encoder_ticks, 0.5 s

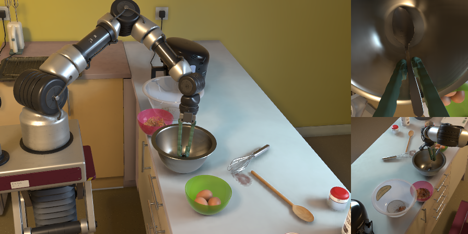R joints 48 64 -60 109 -121 -53 -116, 15 -471 93, -16 10 -98, -36 -93 -4, 7. Torso joints 340. Camera -1119 -56 940, 82 -27 -50, -28 -96 6
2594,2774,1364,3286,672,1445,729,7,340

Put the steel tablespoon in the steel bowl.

2595,2779,1369,3284,676,1449,729,30,340
